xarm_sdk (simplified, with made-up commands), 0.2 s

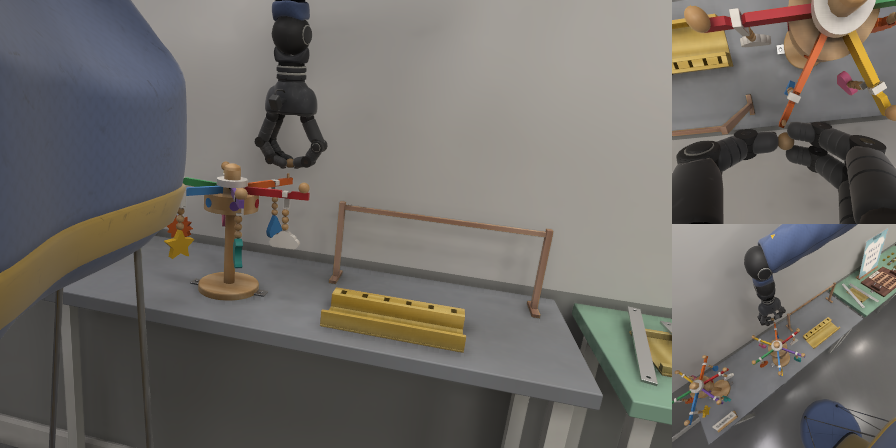R 795 -67 241, 11 -2 -99, 17 99 -1, 8, tips 0 -17 158, 15 13 159, -15 13 160. Base. Camera -210 -390 404, 94 20 -26, 23 -97 9
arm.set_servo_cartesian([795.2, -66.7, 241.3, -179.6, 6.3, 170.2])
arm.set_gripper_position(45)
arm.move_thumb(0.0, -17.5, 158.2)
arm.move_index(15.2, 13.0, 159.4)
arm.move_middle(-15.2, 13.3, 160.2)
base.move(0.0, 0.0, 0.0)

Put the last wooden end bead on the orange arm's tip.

arm.set_servo_cartesian([786.4, -67.5, 237.4, -179.6, 6.3, 170.3])
arm.set_gripper_position(0)
arm.move_thumb(0.0, -15.3, 157.3)
arm.move_index(15.2, 12.4, 159.3)
arm.move_middle(-15.2, 10.9, 159.2)
base.move(0.0, -0.1, 0.0)
